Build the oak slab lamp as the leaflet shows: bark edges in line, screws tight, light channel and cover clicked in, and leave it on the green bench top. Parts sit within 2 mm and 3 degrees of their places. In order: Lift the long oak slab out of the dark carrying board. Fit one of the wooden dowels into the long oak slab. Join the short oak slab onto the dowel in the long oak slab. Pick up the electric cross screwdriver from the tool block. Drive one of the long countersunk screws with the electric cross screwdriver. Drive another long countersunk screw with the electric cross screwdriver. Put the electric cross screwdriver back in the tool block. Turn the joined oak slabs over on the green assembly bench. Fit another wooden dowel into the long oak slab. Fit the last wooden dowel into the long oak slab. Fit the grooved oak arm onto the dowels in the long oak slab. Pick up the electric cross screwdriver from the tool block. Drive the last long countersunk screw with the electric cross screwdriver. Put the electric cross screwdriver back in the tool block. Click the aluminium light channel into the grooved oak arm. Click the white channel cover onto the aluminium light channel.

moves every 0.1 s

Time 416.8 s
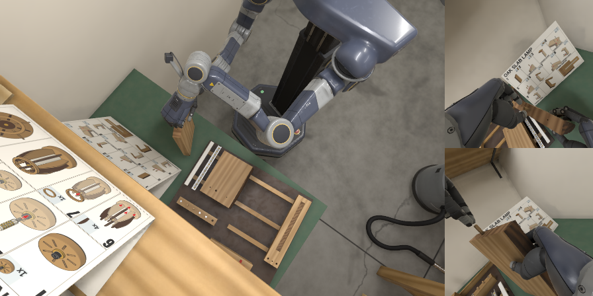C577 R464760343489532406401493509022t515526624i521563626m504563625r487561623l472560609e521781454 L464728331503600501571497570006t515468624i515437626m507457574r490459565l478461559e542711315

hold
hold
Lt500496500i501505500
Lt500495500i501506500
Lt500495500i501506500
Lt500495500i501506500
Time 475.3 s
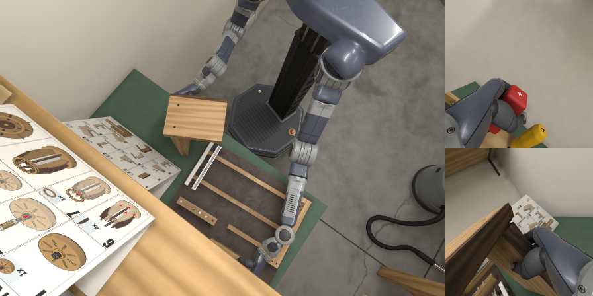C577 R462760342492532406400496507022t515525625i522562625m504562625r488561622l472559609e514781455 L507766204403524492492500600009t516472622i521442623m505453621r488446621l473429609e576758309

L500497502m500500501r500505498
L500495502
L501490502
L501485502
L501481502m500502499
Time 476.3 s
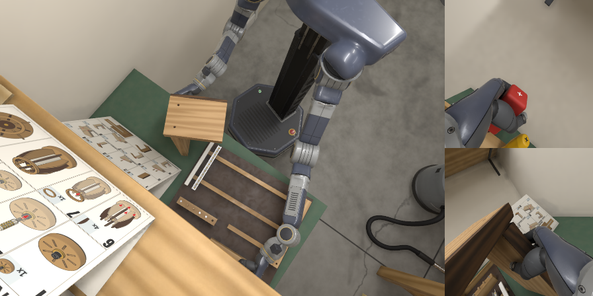C577 R462760342492532406400496507022t515525625i522562625m504562625r488561622l472559609e514781455 L507752204403524492492500600010t516472622i521442623m505452622r488447621l473429609e577757308

L501477502
L501479502e503494494
L501484502
L501487502
L501492502
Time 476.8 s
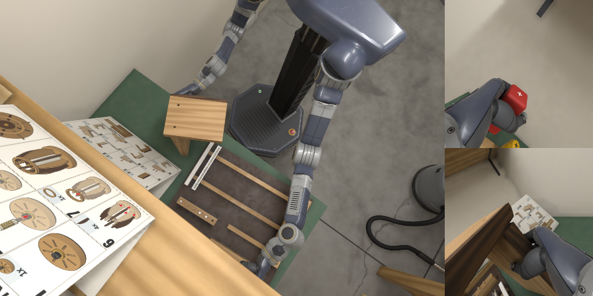C577 R462760342492532406400496507022t515525625i522562625m504562625r488561622l472559609e514781455 L508743204403524492492500600010t516472622i521442623m505452622r488447621l473429609e578755306

Lt500477493i499508498m500501500l501504499
hold
hold
L498496508500501499500
L496495515500502498500
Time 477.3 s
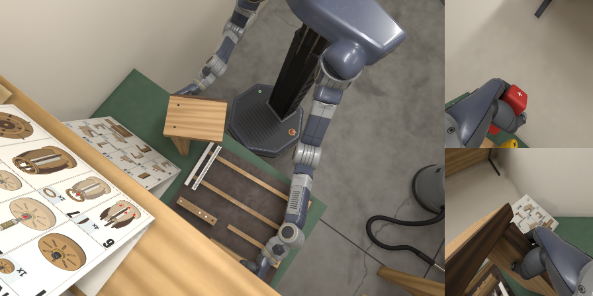C577 R462760342492532406400496507022t515525625i522562625m504562625r488561622l472559609e514781455 L507742205403525493493500600010t515472622i520441623m505452623r488447621l473430609e578755306

Rt507540483m500493498r500495498l501497499 L492494525499503497500
L488493533499504496500
L481493541500505497500
L476494544500505498500
L472497545500505499500
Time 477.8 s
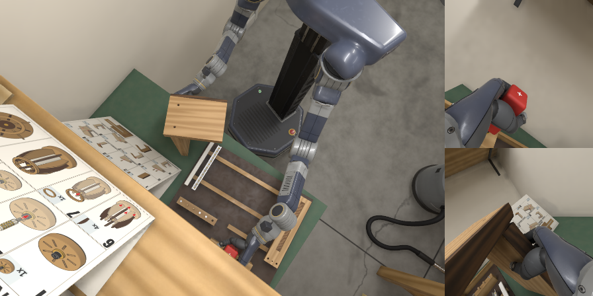C577 R462760342492532406400496507022t515525625i522562625m504562626r487561622l473560609e514781455 L497740225404529500501501600010t515472622i520441623m505452623r488447621l473430609e577762313

L469499544500506501500
L468501543500507502500e495509513
L468501541500508502500e496507511
L473503538500508502500e495506510
L478506533500507501500e496506509
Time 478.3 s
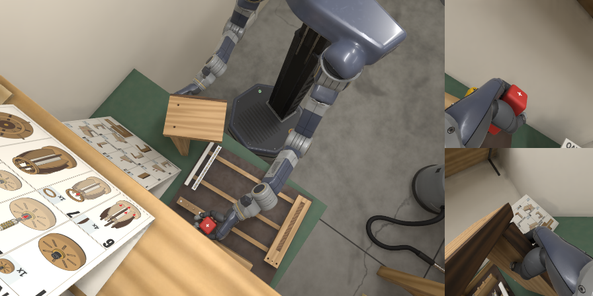C577 R462760342492532406400496507022t516525625i522562625m504562626r487561622l473560609e514781455 L480742246404526513513500599010t515472622i520441623m505452623r488447621l473430609e574767321

L485510525500505500500
L490512517500504500500
L496514509
L500513503
L502510501t501478494m500502498l502503500
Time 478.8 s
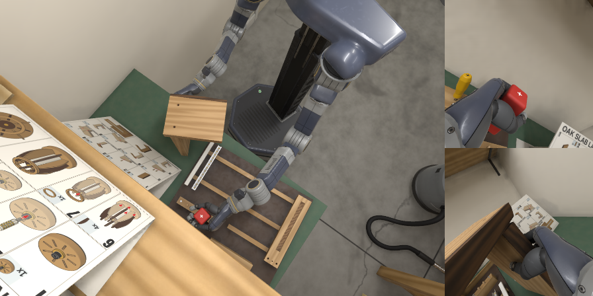C577 R462760342492532406400496507022t516525625i522562625m504562626r487561622l473560609e514781455 L476750252405526517518500598010t515472622i520441623m505452623r488447621l473430609e575770325

L501506501
hold
L501499502m500500501l501503500
hold
hold
L501500501
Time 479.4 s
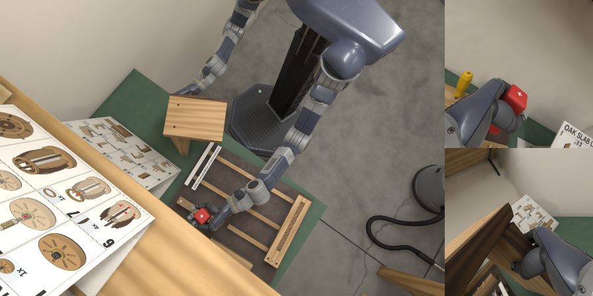C577 R462760342492532406400496507022t516525625i522562625m504562626r487561622l473560609e514781455 L476751252405526517518500598010t515472622i520441623m504452623r488447621l473430609e575771326

L501502500t500478494m500502498
L502503500
L502502501499501500500
Lm500500501r501505498
Rm500492497l499498499 L501499502
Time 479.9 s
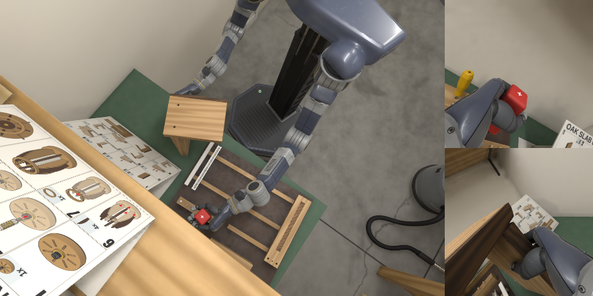C577 R462760342492532406400496507022t516525625i522562625m504562626r487561622l473560609e514781455 L476753252405525518519501598010t515472622i520441623m504453622r488447621l473430609e575771326

hold
hold
Lm500502498
L500498502
hold
Lm500500501
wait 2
L502499502
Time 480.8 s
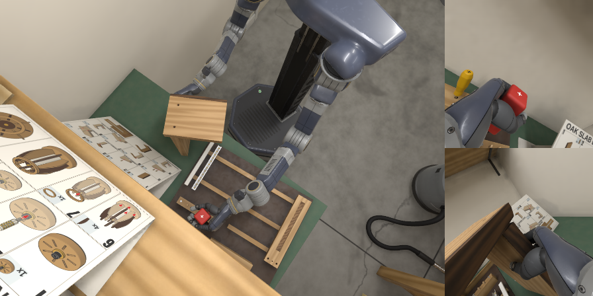C577 R462760342492532406400496507022t515525625i522562625m504562626r487561622l472560609e514781455 L476753252405525518519501598011t515472622i520441623m504452623r488448621l473430609e575771326

L502501502
L501502502i500508498m500502498
Rm500492496l501498500 L501502502
L501501502
L501501502m500500501
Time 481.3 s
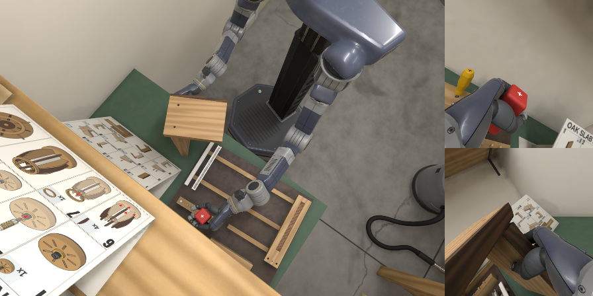C577 R462760342492532406400496507022t515525625i522562625m504562625r487561622l472560609e514781455 L476754252405525518519501598010t515472622i521441623m504453621r488448621l473430609e576772326

hold
hold
hold
L501500502
L502500502m501502499r500504498
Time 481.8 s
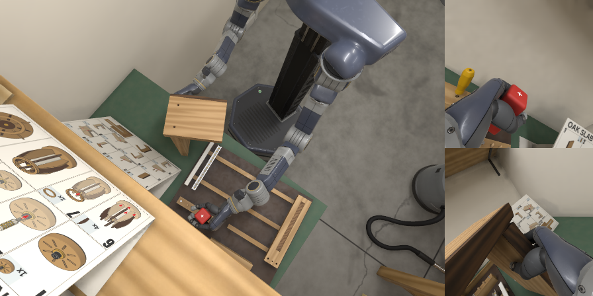C577 R462760342492532406400496507022t515525625i522562625m504562625r487561622l472560609e514781455 L476755252405526518519501598011t515472622i521441623m504452623r488448621l473430609e576772326

L501502501
L501503501
hold
L500504501
L500504501
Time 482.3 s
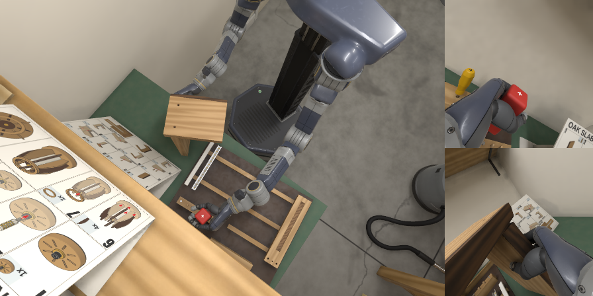C577 R462760342492532406400496507022t515525625i522562625m504562625r487561622l472560609e514781455 L476755252405526517519502598010t516472622i521441623m505452623r487448620l473430609e576772327

hold
hold
hold
L501498502
L501492502500500500500
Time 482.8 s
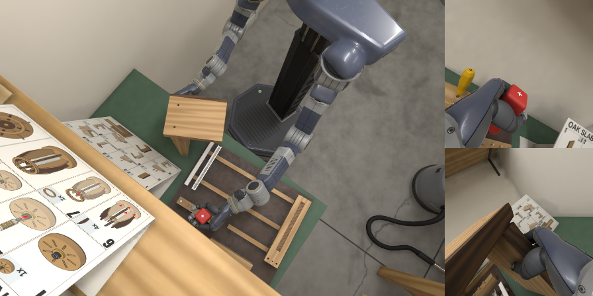C577 R462760342492532406400496508022t516525625i522562625m504562625r487561622l472560609e514781455 L476755252405526518519501598010t515472622i521441623m505452623r487447620l473430609e576772326

L501486502
L501481502
L502482502
L501482501
L501482501
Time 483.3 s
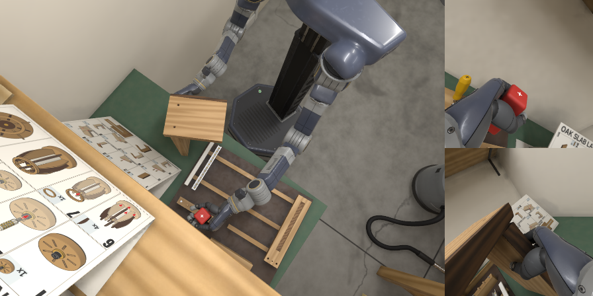C577 R462760342492532406400496507022t515525625i522562625m504562625r487561622l472560609e514781455 L476747252405525517518502598010t515472622i521441623m505452623r487448620l473430609e575770325

L501483502t500479495i500508498m500502499
L501484502
L500484502
L500486501
L501490501
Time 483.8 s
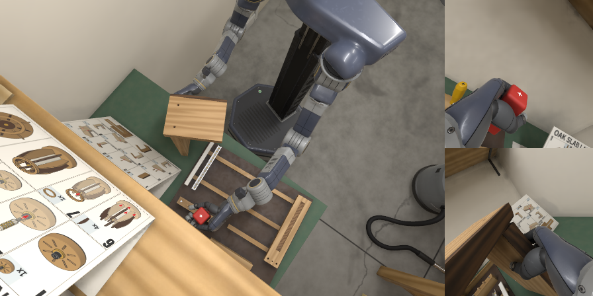C577 R462760342492532406400496507022t515525625i522562625m504562625r487561622l472560609e514781455 L476740252405525517518502598011t515473623i521441623m505453622r487448620l473430609e573768322

Rt508540483i497480492m501492497l500497499 L501494502
hold
hold
R501499503500501498500t508540482i501481493
hold
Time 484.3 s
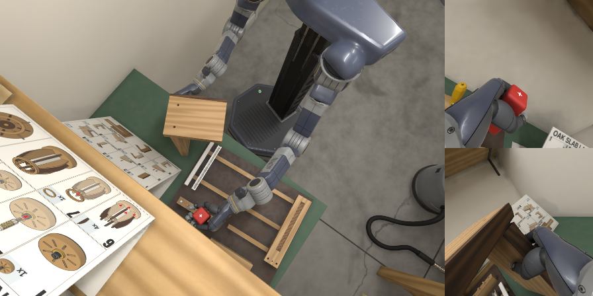C577 R462760342492532406400496508022t515525625i519562625m504562625r487561622l472560609e514781455 L476739252405525517518502598011t515473623i521441623m505453622r487448620l473430609e573768322

hold
L502504502501500500500
Rt507539483 L502511501
L501519501
L501522501
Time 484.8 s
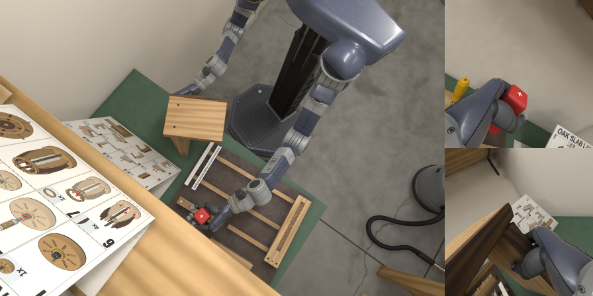C577 R462760342491532406400497508022t515525625i521562625m505562626r487561622l472560609e514781455 L476746252405525518518500598011t515473623i521441623m505453622r487448620l473430609e574769324

L501520502500500499500
L501515502e505502502
L501509502
L502505501
L501502502
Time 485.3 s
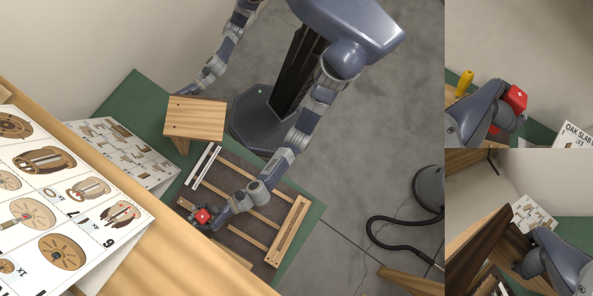C577 R462760342491532406400497508022t515525625i521562625m505562626r487561622l472560609e514781455 L477753252405526518518500598011t515473623i521441623m505453622r487448620l473430609e576771326

hold
hold
L500498502
L499498502t501477494m500500499r501503499
L500499502
L501500502
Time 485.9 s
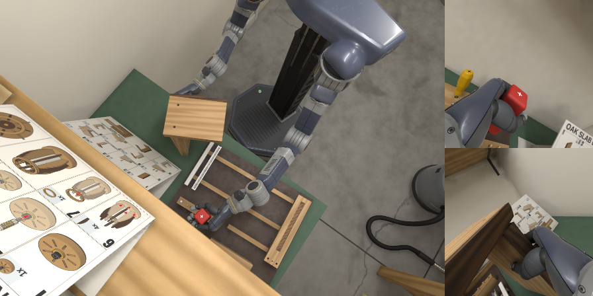C577 R462760342491532406400497508022t515525625i521562625m505562626r487561622l472560609e514781455 L476753252405526518519500598011t515473623i521441623m505453622r488447621l473430609e575771326

L501501502
L501501502
L501501502
L501501501
hold
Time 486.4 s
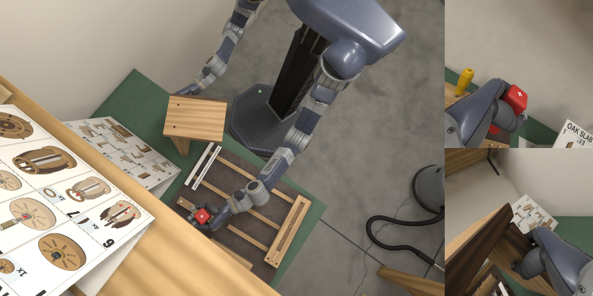C577 R462760342491532406400497508022t515525625i521562625m505562626r487561622l472560609e514781455 L476754252405525518518500598011t515473623i521441623m505452622r488447621l473430609e576771326

L501501502
hold
Lm499500501
hold
hold
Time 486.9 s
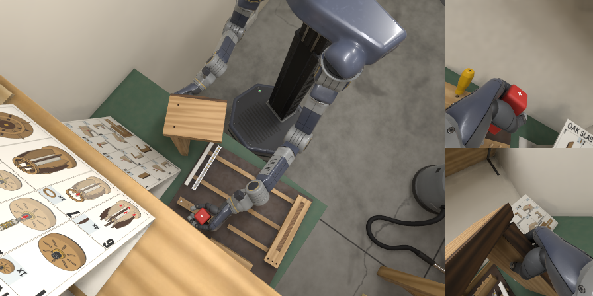C577 R462760342491532406400497508022t515525625i521562625m505562626r487561622l472560609e514781455 L476754252405526518518501598011t516473623i521441623m504452623r488447621l473430609e576771326

hold
Lt500478494m500499500
hold
hold
hold
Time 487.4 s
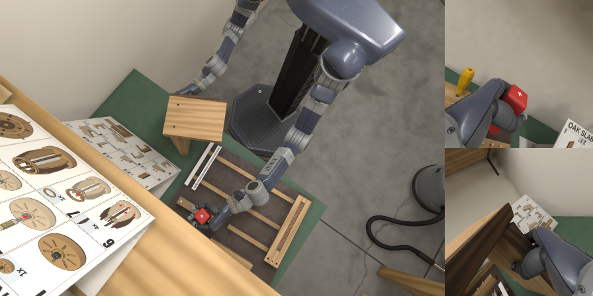C577 R462760342491532406400497508022t515525625i521562625m505562626r487561622l472560609e514781455 L476755252405526518519500598012t515473622i521441623m504451623r488447621l473430609e576771326

hold
Lm500501499
hold
hold
L501495502
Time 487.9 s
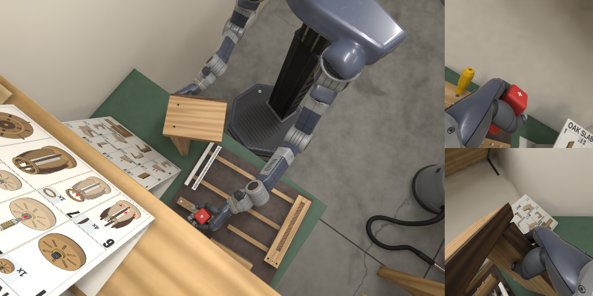C577 R462760342491532406400497508022t515525625i521562625m505562626r487561622l472560609e514781455 L476755252405526518519500598011t515473622i521441623m504451622r488447621l473430609e576771326

L501491502
L501486502m500500501
L501483502
L501483501
L501483501
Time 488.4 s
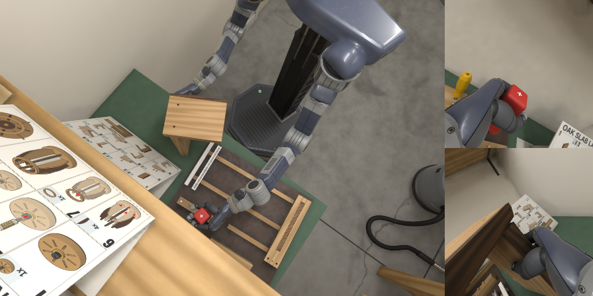C577 R462760342491532406400497508022t515525625i521562625m505562626r487561622l472560609e514781455 L476749252405526518518500598012t515473622i521441623m504451623r488447621l473430609e575770325

L501483501
L501483502
L501483501
L501484501
L501487502
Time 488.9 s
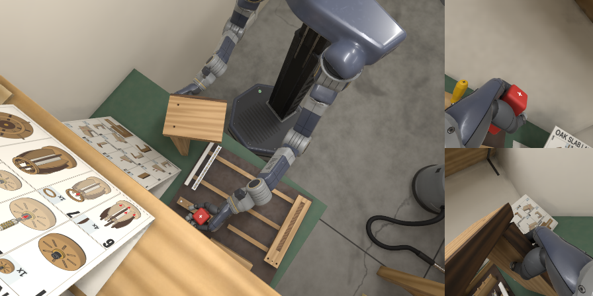C577 R462760342491532406400497508022t515525625i521562625m505562625r487561622l472560609e514781455 L476741252405526518518500598012t515473622i521441623m504451623r488447621l473430609e573768322

L501490502500500500500
hold
hold
L501498502m501502499l500503500
hold
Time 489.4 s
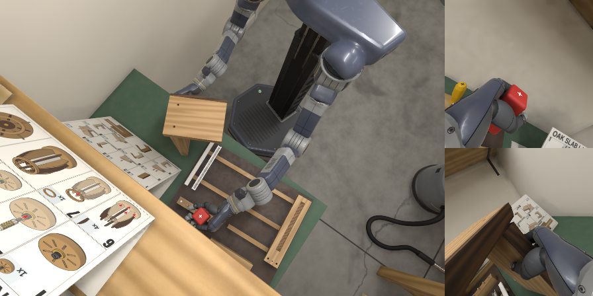C577 R462760342491532406400497508022t515525625i521562625m505562625r487561622l472560609e514781455 L476739252405525518518500598011t515473622i521441623m504451623r488447621l473430609e573767321

L501499502
L502504501
L502509501
L502516501
L502520501
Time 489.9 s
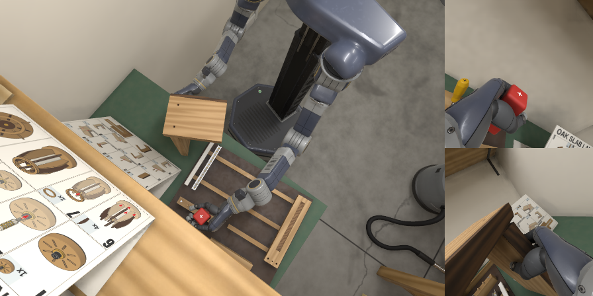C577 R462760342491532406400497508022t515525625i521562625m505562625r487561622l472560609e514781455 L476745252405525518518500598011t515473622i521441623m505452623r488447621l473430609e574769323

L502519500
L501514501
L501510502
L501508502
L501505501
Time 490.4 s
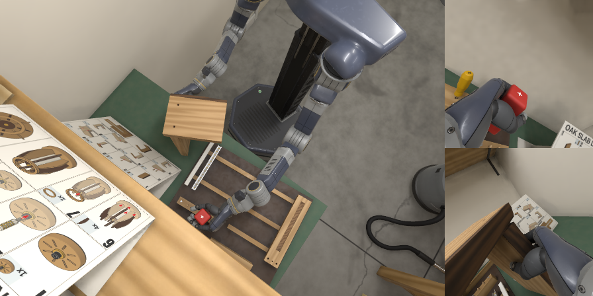C577 R462760342491532406400497508022t515525625i521562625m505562625r487561622l472560609e514781455 L476752252405525518518500598011t515473622i521441623m505452623r488447621l473430609e575771326

L501503501
hold
hold
L501498502
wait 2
L501499502
L501501502
L501502502
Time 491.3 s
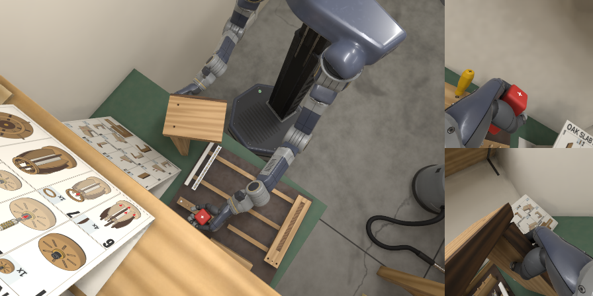C577 R462760342491532406400497508022t515525625i521562625m505562625r487561622l472560609e514781455 L476754252405525518518500598011t515473622i521441623m505452623r488447621l473430609e575771326

L501502502
L501501501
L501502501
L501503501
L500504502
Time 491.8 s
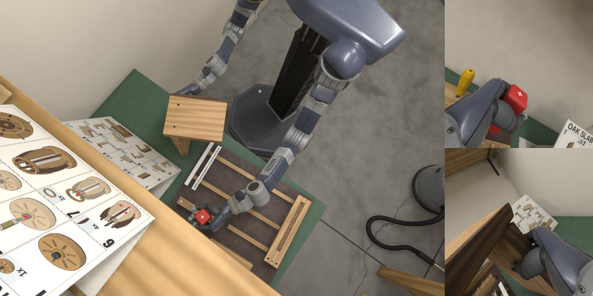C577 R462760342491532406400497508022t515525625i521562625m505562626r487561622l472560609e514781455 L477754252405525518518500598011t516473622i521441623m505452623r488447621l473430609e575771326

L500504502
hold
hold
hold
hold
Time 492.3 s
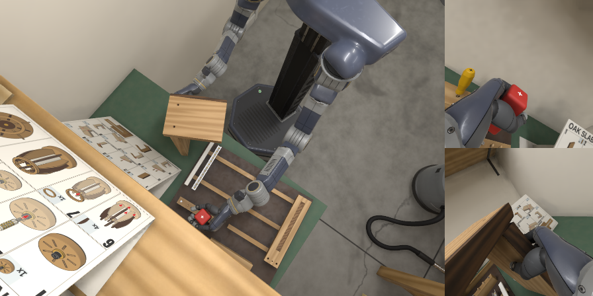C577 R462760342491532406400497508022t515525625i521562625m505562626r487561622l472560609e514781455 L476755252405526518518500598011t516473622i521441624m505452623r488447621l473430609e575771326

L501500501
L501498501
L501496502
L501494502
L501492502
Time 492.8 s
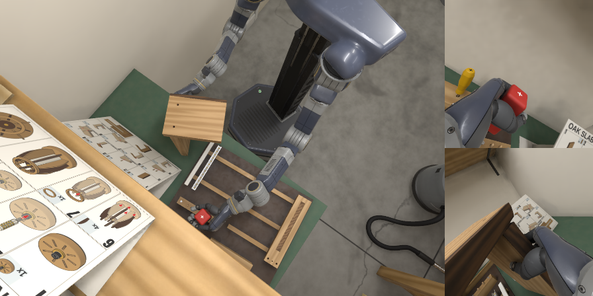C577 R462760342491532406400497508022t515525625i521562625m505562625r487561622l472560609e514781455 L476754252405526518518500598011t515473622i521441623m505452623r488447621l473430609e575771326

L501491502
L501491502
L501492501
L501492501
L501492501i500507498l501504499
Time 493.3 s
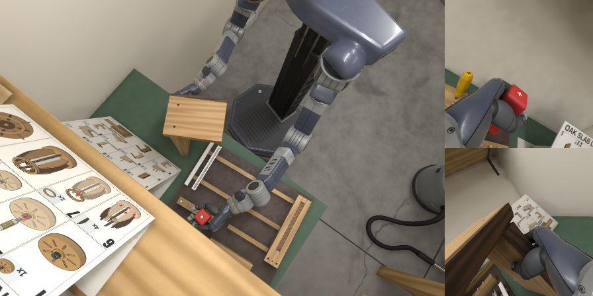C577 R462760342491532406400497508022t515525625i521562625m505562625r487561622l472560609e514781455 L476751252405525518518500598011t515473622i521441623m505452623r488447621l473430609e575771325

Rt506539483m500491496r501494498l500498500 L501493502
hold
hold
hold
hold
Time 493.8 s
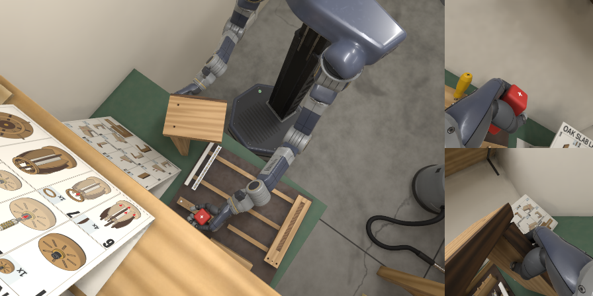C577 R462760342491532406400497508022t515525625i521562625m504562625r487561622l472560609e514781455 L476750252405525518518500598011t515473622i521441623m505452623r488447621l473431608e574770325

L501497501
L501495501
L501492501
L501490502e501497495
L501489502t501478495i500507499
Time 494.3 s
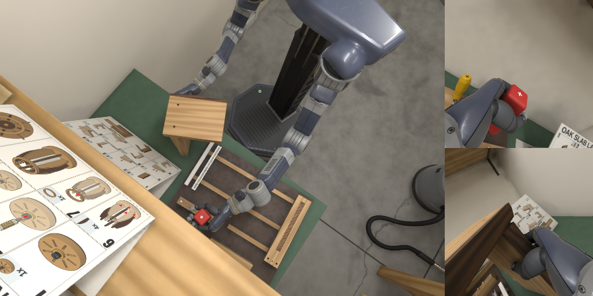C577 R462760342491532406400497508022t515525625i521562625m504562625r487561622l472560609e514781455 L476748252405525518518500598011t515473622i521441623m505452623r488447621l473431608e574770324

L502490502
L501490502
L501489501
L501489501
L501490502
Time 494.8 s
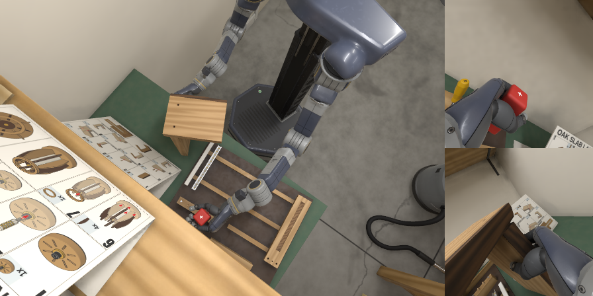C577 R462760342491532406400497508022t515525625i521562625m504562625r487561622l472560609e514781455 L476743251405525518518500598013t515474623i522439624m505452623r488447621l473431608e574768322

L501492502
L501494502
L501496502t502477494i499510497l501502500
hold
hold
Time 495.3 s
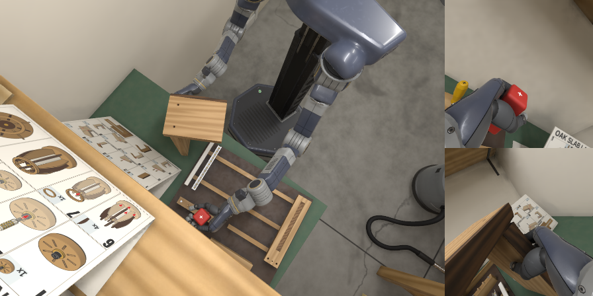C577 R462760342491532406400497508022t515525625i521562625m504562625r487561622l472560609e514781455 L476741252405525518518500598012t516473623i522440624m505452623r488447621l473430608e573768322

L501496501
L501493501
L501490502
L501487502
L501485502
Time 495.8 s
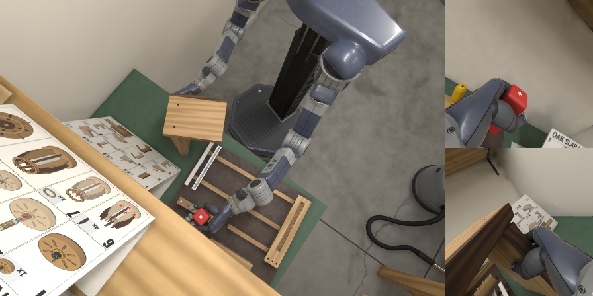C577 R462760342491532406400497508022t515525625i521562625m504562625r487561622l472560609e514781455 L476737251405525518518500598012t516473623i522440624m505452623r488447621l473430608e573767321

L501483502
L501482502
L501481502
L501481505
L500478509499501499500
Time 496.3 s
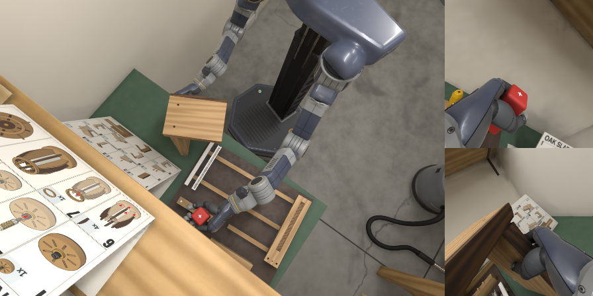C577 R462760342491532406400497508022t515525625i521562625m504562625r487561622l472560609e514781455 L476728252405525518519500598012t516473623i522440624m505452623r488447621l473430608e571764318

L498475517498504498500
L496471526497506498500
L495467534496507498500
L494464540496507498500e494489491
L493462542496507498500
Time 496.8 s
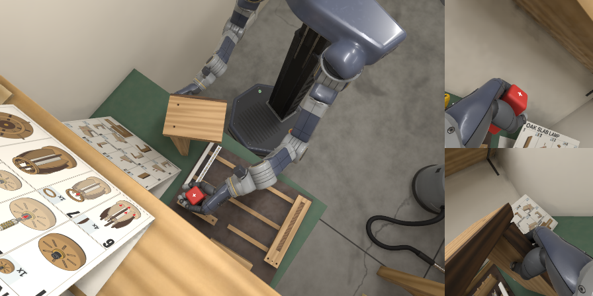C577 R462760342491532406400497508022t515525625i521562625m504562625r487561622l472560609e514781455 L473712269408530527529505596012t516473623i522440624m505452623r488447621l473430608e568760314

L493461541497507498500
L492460541498507499500
L492460541498506500500
L492461541499505500500
L492461541500504500500
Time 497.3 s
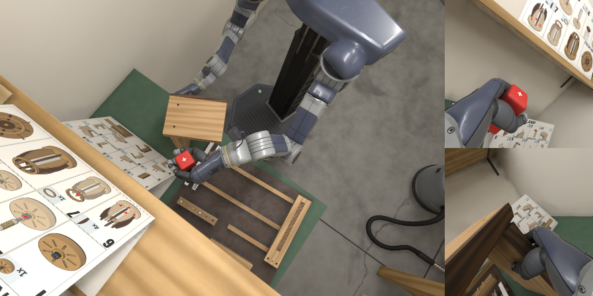C577 R462760342491532406400497508022t515525625i521562625m504562625r487561622l472560609e514781455 L468691290412531535539507592012t516473623i522440624m505452623r488447621l473430608e559749309

L491462542500504500500e480474494
Rt507539483r501495498l500497499 L491464543500503501500e479474497
L491467545501503501500e477475502
L490469547e475474505
L490473549502501500500e475476508
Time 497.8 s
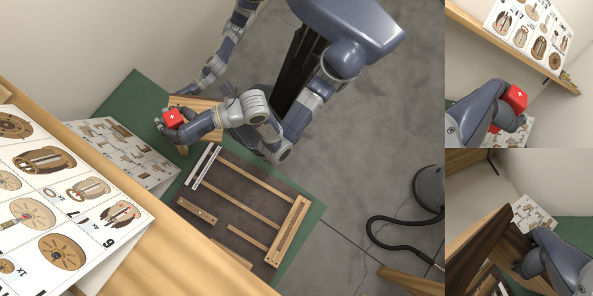C577 R462760342491532406400497508022t515525625i521562625m504562625r488561622l472560609e514781455 L462674314413529540543506590012t516473623i522440624m505452623r488447621l473430608e547735309

L490477551503501501500e475479512
L490482552503501501500e476481515
L490487552502500501500
L491493549502499500500
L493498542502499500500
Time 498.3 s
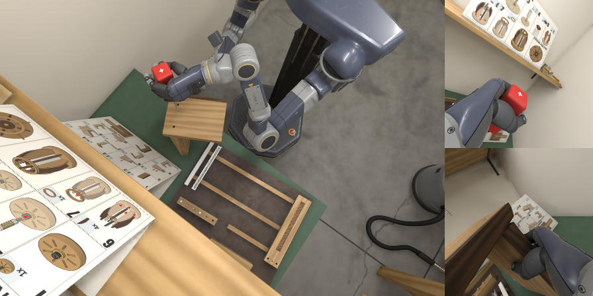C577 R462760342491532406400497508022t516525625i521562625m504562625r488561622l472560609e514781455 L456667341413525541543502590012t516473623i522440624m505452623r488447621l473430608e534726318

L496504531502500500500
L498509520501500500500
L500512510
L502511504e505510498
L502508501
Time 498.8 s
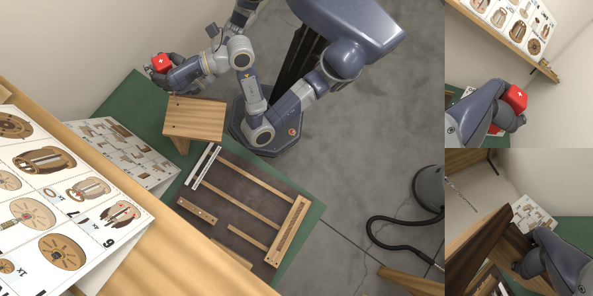C577 R462760342491532406400497508022t516525625i521562625m504562625r488561622l472560609e514781455 L454673348412524541543501590012t516473623i522440624m505452623r488447621l473430608e532729322

L502505500
hold
L502500501
hold
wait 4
L503499501
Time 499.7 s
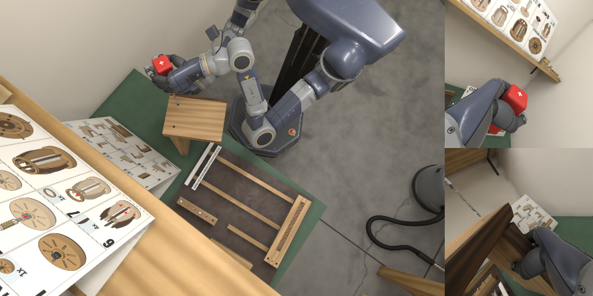C577 R462760342491532406400497508022t516525625i521562625m504562625r488561622l472560609e514781455 L454674348412525542543501590012t516473623i522440624m505452623r488447621l473430608e533731322

hold
Rr500496499l501497499
Lt501477494l500502500
hold
hold
hold
